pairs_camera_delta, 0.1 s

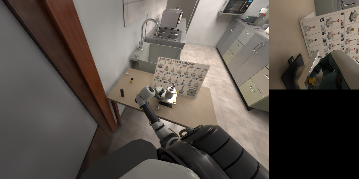R 213 63 728, 63 60 49, 22 -75 63, 6, tips 10 31 124, 18 59 123, 7 45 62, -10 42 56, -22 41 51. Base. Head -29 46. Camera 672, 2 -67 -75

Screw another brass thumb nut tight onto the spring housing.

position x=+4 y=+2 z=-2 rotation rx=-0.8 ry=+7.1 rz=+6.4 grip=-6 thumb thumb_x=+14 thumb_y=+43 thumb_z=-24 index index_x=+6 index_y=-34 index_z=-18 middle middle_x=+0 middle_y=+0 middle_z=+0 ring ring_x=+0 ring_y=+1 ring_z=-1 little little_x=+0 little_y=+0 little_z=+0 | base forward=+0 left=+0 turn_left=+0.0
